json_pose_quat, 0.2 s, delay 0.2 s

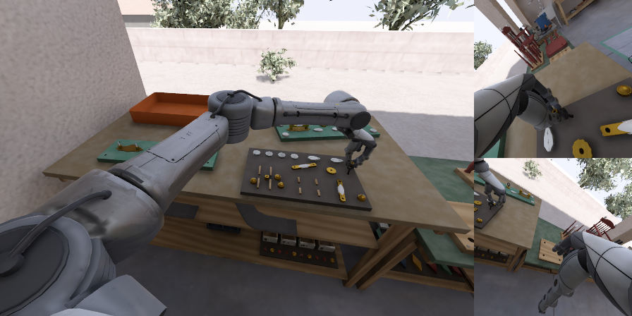R 501 -452 254, 0 0 -100, 100 0 0, 104, tips 9 -10 133, 25 112 135, 7 113 135, -11 113 131. L 781 -65 52, 0 0 -100, -49 87 0, 4, tips 17 -39 134, 26 -59 136, 7 -60 135, -11 -44 62. Base. Head 29 39. Camera 130 40 487, 68 38 -63, 49 -87 0
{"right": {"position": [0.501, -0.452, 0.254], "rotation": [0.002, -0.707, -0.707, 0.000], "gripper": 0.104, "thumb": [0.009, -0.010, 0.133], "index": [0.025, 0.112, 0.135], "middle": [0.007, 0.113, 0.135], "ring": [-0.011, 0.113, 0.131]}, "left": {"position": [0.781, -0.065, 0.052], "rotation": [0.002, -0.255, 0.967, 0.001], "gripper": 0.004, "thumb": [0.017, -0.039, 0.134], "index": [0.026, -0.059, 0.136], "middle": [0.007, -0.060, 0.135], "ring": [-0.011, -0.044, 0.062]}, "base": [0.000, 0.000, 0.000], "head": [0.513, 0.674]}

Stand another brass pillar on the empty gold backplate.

{"right": {"rotation": [0.001, -0.707, -0.707, 0.000]}, "left": {"position": [0.781, -0.065, 0.068], "gripper": 0.000, "thumb": [0.018, -0.049, 0.131], "index": [0.024, -0.052, 0.134], "middle": [0.007, -0.055, 0.133], "ring": [-0.011, -0.047, 0.060]}, "head": [0.511, 0.675]}
